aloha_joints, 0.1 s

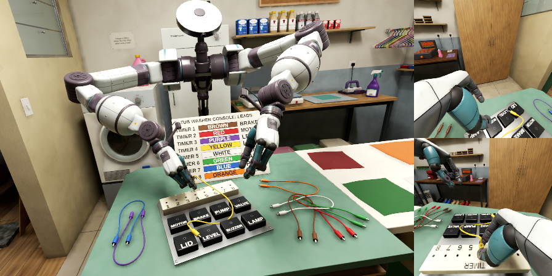R joints 106 55 -111 110 43 -29 96, 713 -128 86, 1 53 -85, 100 -2 0, 0, tips 20 41 153, 25 68 155, 9 55 79. L joints 126 32 -124 88 79 -23 79, 873 32 218, 1 -49 -87, -100 1 -1, 21, tips 22 -29 153, 23 -87 155, 9 -55 93. Torso joints 510. Base. Camera 1442 -127 536, -93 8 -35, 11 99 -7
[2.200, 0.560, -2.170, 1.531, 1.385, -0.404, 1.371, 0.18, 0.022, -0.029, 0.153, 0.023, -0.087, 0.155, 0.009, -0.055, 0.093, 1.848, 0.967, -1.942, 1.928, 0.749, -0.503, 1.670, 0.00, 0.020, 0.041, 0.153, 0.025, 0.068, 0.155, 0.009, 0.055, 0.079, 0.510, 0.000, 0.000, 0.000]

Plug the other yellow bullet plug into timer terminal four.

[2.200, 0.560, -2.170, 1.531, 1.386, -0.404, 1.370, 0.14, 0.022, -0.034, 0.153, 0.023, -0.082, 0.154, 0.009, -0.055, 0.092, 1.860, 0.966, -1.944, 1.927, 0.767, -0.505, 1.659, 0.00, 0.024, 0.061, 0.146, 0.028, 0.049, 0.147, 0.009, 0.056, 0.079, 0.510, 0.000, 0.000, 0.000]
